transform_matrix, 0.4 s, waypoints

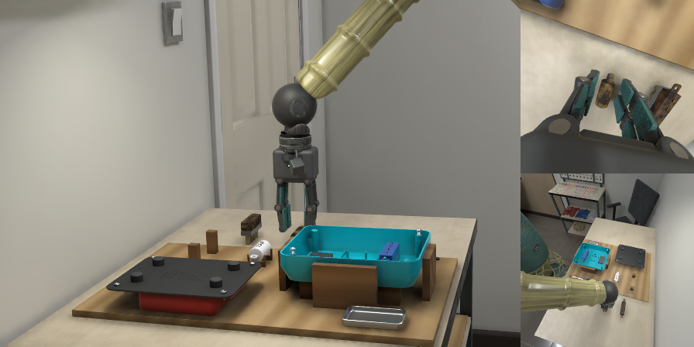R 748 -233 899, 1 0 -100, 100 -5 1, 38. Base. Camera 394 1362 1339, 25 -95 -20, -97 -25 -4
matrix: 0.048 0.999 0.007 0.748 0.999 -0.048 0.001 -0.233 0.001 0.007 -1.000 0.899; gripper: 0.038
base: 0.000 0.000 0.000

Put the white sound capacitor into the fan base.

matrix: 0.048 0.999 0.003 0.748 0.999 -0.048 0.003 -0.233 0.003 0.003 -1.000 0.959
